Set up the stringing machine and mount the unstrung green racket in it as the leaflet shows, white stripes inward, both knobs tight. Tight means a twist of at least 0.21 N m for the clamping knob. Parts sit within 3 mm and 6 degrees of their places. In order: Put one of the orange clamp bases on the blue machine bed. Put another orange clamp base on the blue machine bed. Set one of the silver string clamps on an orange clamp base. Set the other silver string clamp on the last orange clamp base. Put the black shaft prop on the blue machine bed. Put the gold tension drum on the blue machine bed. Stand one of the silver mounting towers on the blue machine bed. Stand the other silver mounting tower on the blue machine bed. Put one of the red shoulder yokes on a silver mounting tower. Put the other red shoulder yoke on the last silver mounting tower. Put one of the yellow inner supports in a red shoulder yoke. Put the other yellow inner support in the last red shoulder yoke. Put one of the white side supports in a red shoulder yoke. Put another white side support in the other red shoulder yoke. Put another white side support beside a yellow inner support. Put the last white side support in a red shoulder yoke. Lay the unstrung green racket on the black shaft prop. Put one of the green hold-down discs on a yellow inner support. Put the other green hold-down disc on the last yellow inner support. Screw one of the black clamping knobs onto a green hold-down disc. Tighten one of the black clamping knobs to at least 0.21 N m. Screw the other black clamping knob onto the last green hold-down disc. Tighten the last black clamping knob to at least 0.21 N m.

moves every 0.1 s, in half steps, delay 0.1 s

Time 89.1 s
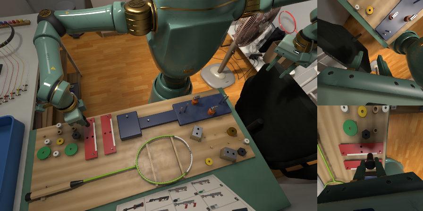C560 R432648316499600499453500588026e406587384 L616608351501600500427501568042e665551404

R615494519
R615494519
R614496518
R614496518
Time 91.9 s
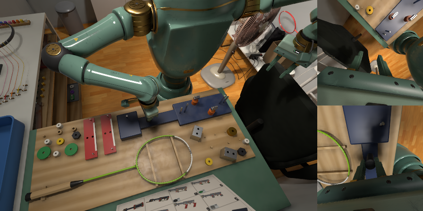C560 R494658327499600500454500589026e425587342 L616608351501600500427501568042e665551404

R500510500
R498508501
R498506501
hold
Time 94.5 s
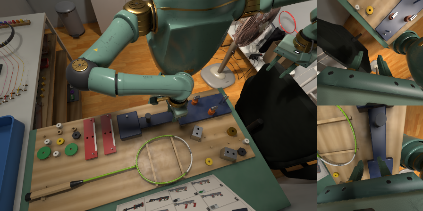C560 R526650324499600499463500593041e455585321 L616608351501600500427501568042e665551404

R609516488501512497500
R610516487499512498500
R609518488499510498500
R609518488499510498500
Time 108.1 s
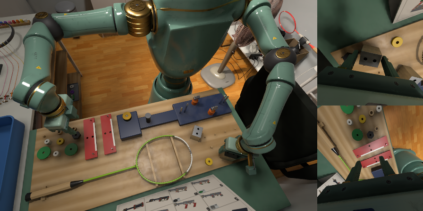C560 R427635304500600500487500599053e407583375 L585671287500600500404500528068e608593351

hold
L501500502500500500460
L501498502500500500460
L500498500500500500460
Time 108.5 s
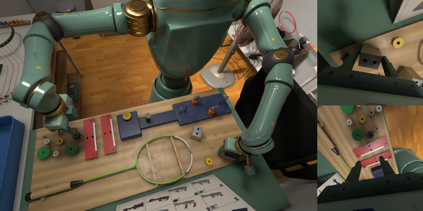C560 R427635304500600500487500599053e407583375 L584671287500600500404500528054e609593351

L500498500500500500490
L500498500500500500490
L500498500500500500490
hold
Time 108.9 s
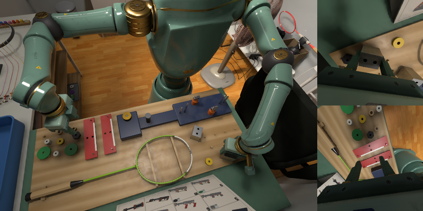C560 R427635304500600500487500599053e407583375 L584671287500600500404500528052e608593351

hold
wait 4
L499496503
hold
hold
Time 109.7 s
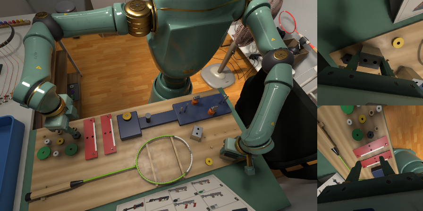C560 R427635304500600500487500599053e407583375 L584671287500600500404500528052e608593351

hold
L501476506
L499452514500498500500
L504436539500490500500e557428507
L507434568500484500500e573412515
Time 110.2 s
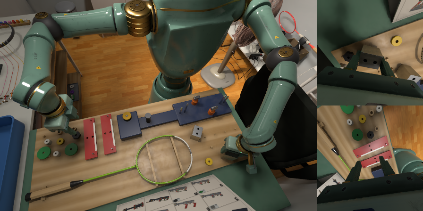C560 R427635304500600500487500599053e407583375 L584665289500600500404501527052e615585352

L511438588503478501500e578410527
L510444598503476501500
L510452602503474501500
L510456602502472499500
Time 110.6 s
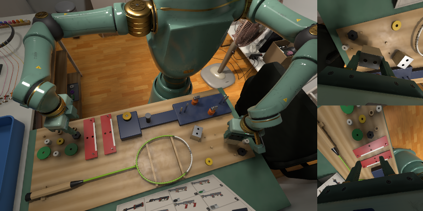C560 R427635304500600500487500599053e407583375 L586653306500600499401501511052e630568359

L511460604502472499500
L511462604503472501500
L511462604503472501500
L511462604502474499500
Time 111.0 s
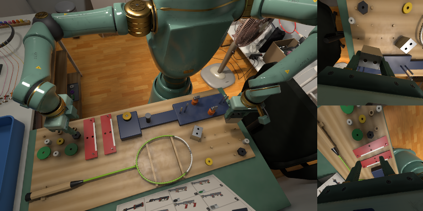C560 R427635304500600500487500599053e407583375 L587645327500600499400500492052e638554368

L510466605502474499500e519440549
L510474602503476501500e516446548
Re500508500 L508490583503484501500e513468534
L506504559502490499500
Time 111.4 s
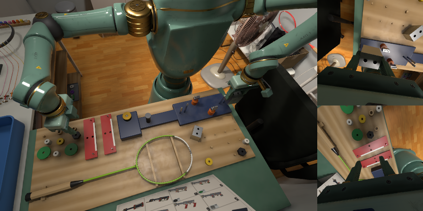C560 R427635305500600500487500599053e407584375 L589639348500600499403500475052e642544377

L503508533502494499500
L502502515
L501498506
hold
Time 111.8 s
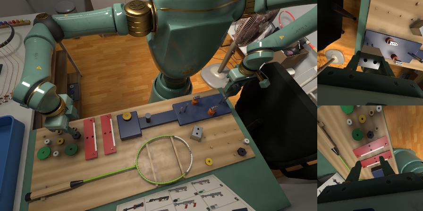C560 R427635304500600500487500599053e407584375 L589641354501600500404501472052e643544378

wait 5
L498500501
L498506501
L498508501498500501500
L499510503
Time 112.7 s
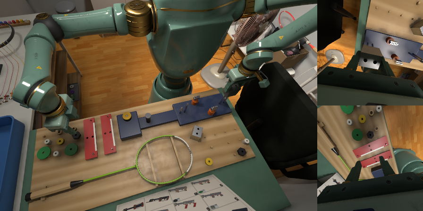C560 R427635304500600500487500599053e407584375 L589642354501600500404501472052e642544377

L499510503
L501510502
L500510500
L500498500
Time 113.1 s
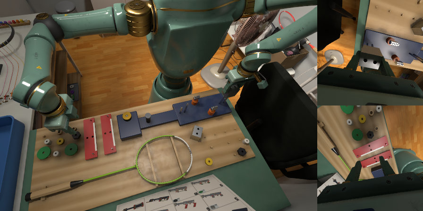C560 R427635305500600500487500599053e407584375 L589643354500600499404500472052e642545377

hold
hold
hold
hold
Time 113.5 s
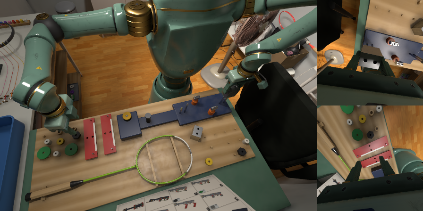C560 R427635304500600500487500599053e407584375 L589643354500600499404500472052e642545377

hold
hold
L501494502
L499490503
hold
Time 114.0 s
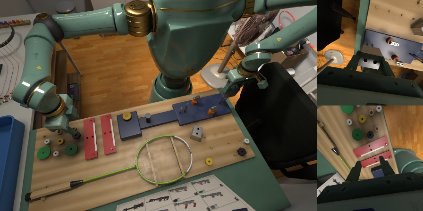C560 R427635304500600500487500599053e407584375 L589643354500600499404500472052e642545377

L500496500
L502502499
L500508500
L499510503
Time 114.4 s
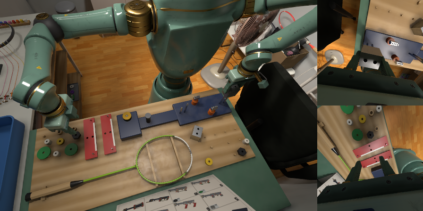C560 R427635304500600500487500599053e407584375 L589643354500600499404500472052e642545377

L499510503
L501498502
hold
hold
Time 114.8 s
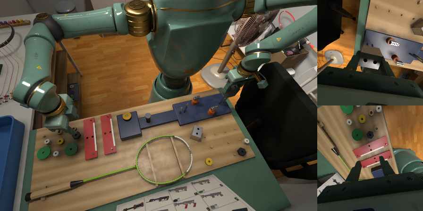C560 R427635304500600500487500599053e407584375 L589643354500600499404500472052e642545377

hold
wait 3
L500500500
L500502500
L498504501
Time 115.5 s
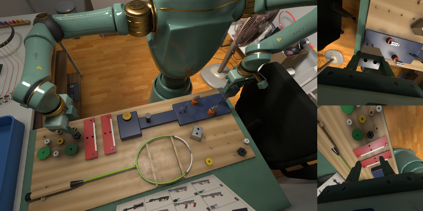C560 R427635305500600500487500599053e407584375 L589644354500600499404500472052e642545377

L498504501
hold
L498500501500500500500
L498502501
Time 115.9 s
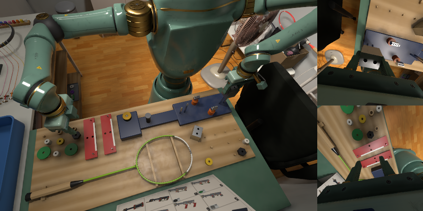C560 R427635304500600500487500599053e407584375 L589645354501600499404500472052e642546376

L498502501
L498502501
L498502501
L498504501
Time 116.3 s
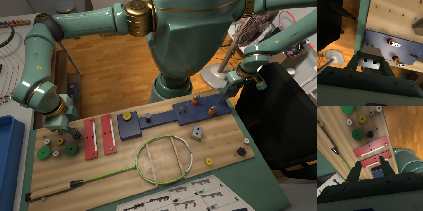C560 R427635304500600500487500599053e407584375 L589646354501600499404501471052e642546375

hold
L498502501
L498502501
L498504501
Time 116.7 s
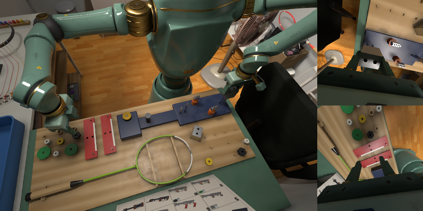C560 R427635304500600500487500599053e407584375 L589647354501600499404501472052e642547375

L498504501
hold
hold
L498502501
hold
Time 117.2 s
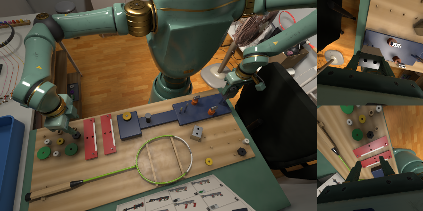C560 R427635305500600500487500599053e407584375 L589647354501600499404501472052e642547375

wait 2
L499502503
hold
L500504500
hold
L499502498
hold
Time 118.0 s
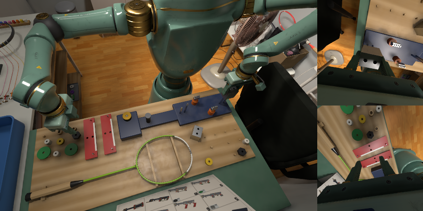C560 R427635305500600500487500599053e407584375 L589647354501600499404500472052e642547375

hold
L496504498
L495502499
L496502500
L495502503
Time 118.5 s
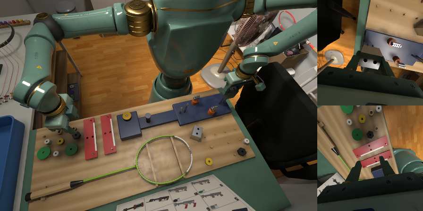C560 R427635305500600500487500599053e407584375 L589647354501600500404501472052e641547375

hold
hold
L496502505
L497504506
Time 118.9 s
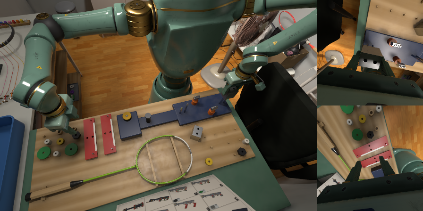C560 R427635304500600500487500599053e407584375 L589647354502600499404501472052e641546375

L497502506
L499502505
L501502506
hold
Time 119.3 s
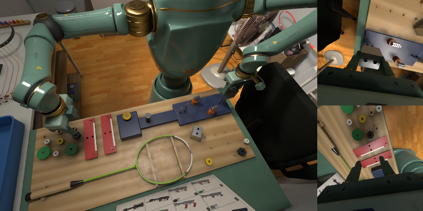C560 R427635304500600500487500599053e407584375 L589647354501600499404501471052e642547375

L503504505
L504504502
hold
L505504501
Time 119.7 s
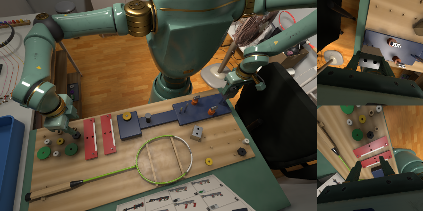C560 R426635305500600500487500599053e407584375 L590647354500600499404500472052e643547375

L504504500
L502504496
L502500499
L502498503
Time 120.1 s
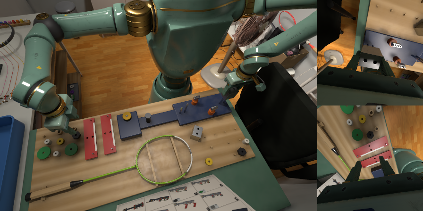C560 R427635304500600500487500599053e407584375 L590648354500600500404500472052e642548375

L502500503
L502504503500500500500
L501504502
L499504503500500500500
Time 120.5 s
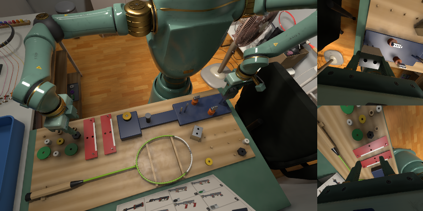C560 R427635304500600500487500599053e407584375 L590648354500600499404499471052e643548375

L498504501
L498504501499500503500
L500502500
L501502502
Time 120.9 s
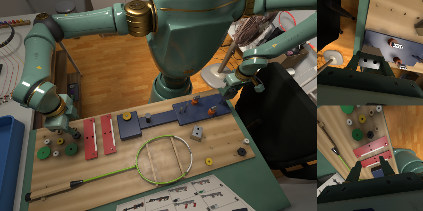C560 R427635304500600500487500599053e407584375 L590649354499600499404499472052e643549374

L501504502
L499504503
L500504500
L500504500
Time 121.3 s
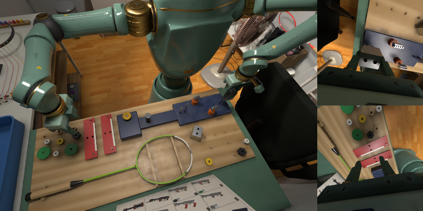C560 R427635304500600500487500599053e407584375 L590651354499600499404498471052e643550374

L500504500
L498502501
L499502503
L501504502
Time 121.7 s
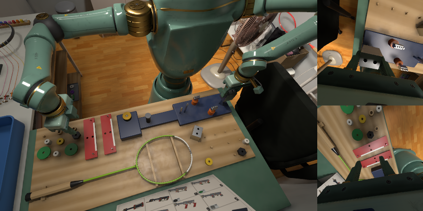C560 R427635304500600500487500599053e407584375 L590652354499600499404498471052e643551373

L500504500
L500504500
L500502500
L501502502
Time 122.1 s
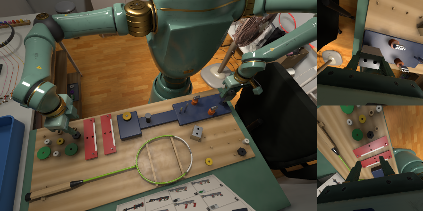C560 R427635304500600500487500599053e407584375 L590653354499600499404498471052e643552372

L501502502
L498504501
L498504501
L500504500
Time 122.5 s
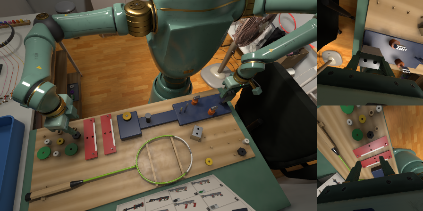C560 R427635304500600500487500599053e407584375 L590654354499600499404498472052e642553372

L500502500
L501504502
L499504503
L499504503
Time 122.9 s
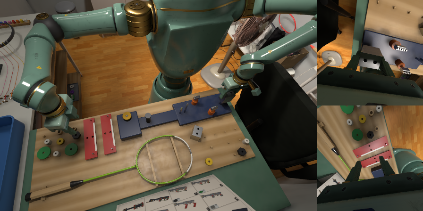C560 R427635304500600500487500599053e407584375 L590656354499600499404498471052e642553371

L500502500
L500502500
L500504500
L501504502
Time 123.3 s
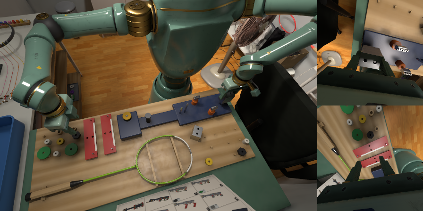C560 R427635304500600500487500599053e407584375 L590657354499600499404499471052e642554371

L501504502
L499502503
L498502501
L498504501
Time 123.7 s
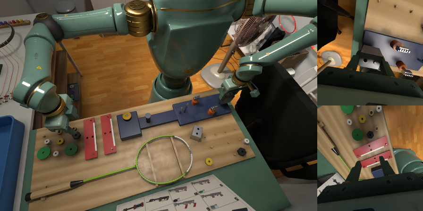C560 R427635304500600500487500599053e407584375 L590658354499600499404498471052e642555370

L500504500
L500504500
L500502500
L499502503
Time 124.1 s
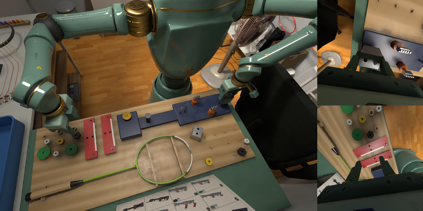C560 R427635304500600500487500599053e407584375 L590659354499600499404498471052e642556370

L499502503
L500504500
L500504500
L500504500
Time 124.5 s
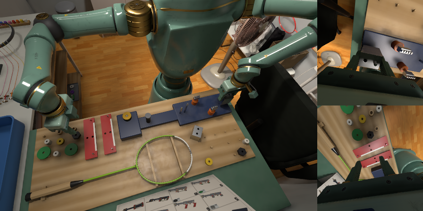C560 R427635304500600500487500599053e407584375 L590660354499600499404499471052e642557369

L499502503
L499502503
L500504500
L500504500
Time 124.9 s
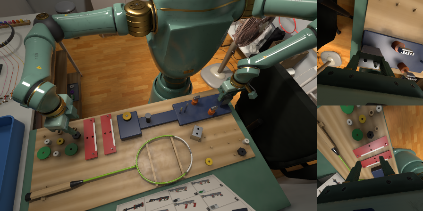C560 R427635304500600500487500599053e407584375 L590662354499600499404499471052e642558369

L500504500
hold
L500502500
L500504500
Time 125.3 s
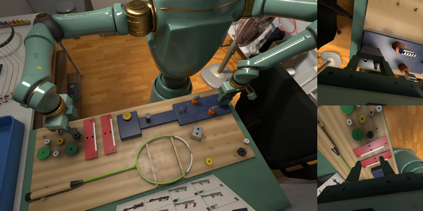C560 R427635304500600500487500599053e407584375 L590663354499600499404499471052e641559368

hold
hold
hold
hold
hold
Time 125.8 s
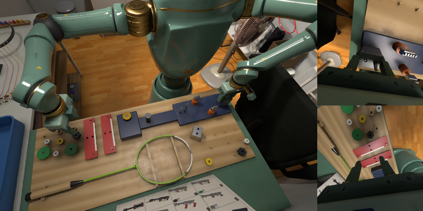C560 R427635304500600500487500599053e407584375 L590663354499600499404499471052e641559368

L499498503501500497500
hold
hold
hold
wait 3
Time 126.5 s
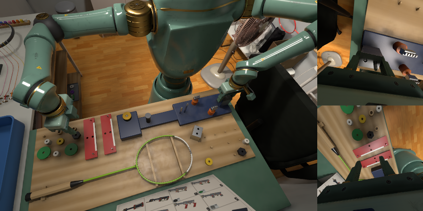C560 R427635304500600500487500599053e407584375 L590664354500600499404500471052e641559367

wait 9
L497498502e508510502
L495498503e513514502
Le510516501
L494498501
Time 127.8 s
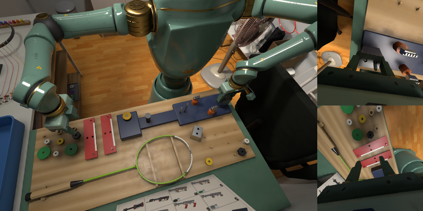C560 R427635304500600500487500599053e407584375 L590664354500600499404500471052e642561368

L495498499e510516501
Le513522502
L496498500
L498498504e512514505
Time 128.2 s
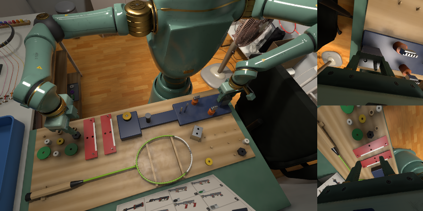C560 R427635305500600500487500599053e407585375 L590664354500600499404500471052e645564368

Le515516505
hold
L498498501e515516505
L498498501501500502500e506514503
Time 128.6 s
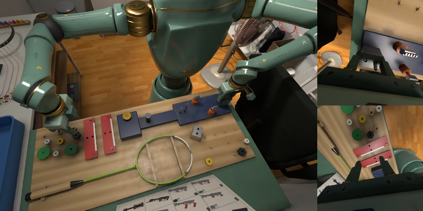C560 R427635304500600500487500599053e407584375 L590664354500600499404500471052e647568369

L497500502
L497502502
L497504502
L497508502
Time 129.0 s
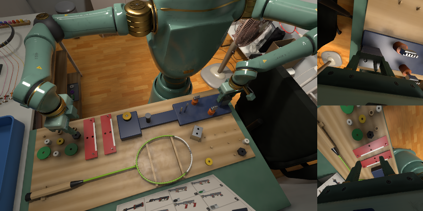C560 R427635304500600500487500599053e407584375 L590664354500600500404500471052e647569369

L497508502
hold
hold
L498498501500500500500
hold
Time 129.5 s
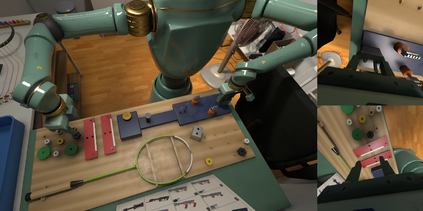C560 R427635304500600500487500599053e407584375 L590665354500600500404500471052e647569369

hold
hold
L500498500
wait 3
L498500501500500500514
L498500501500500500513
hold
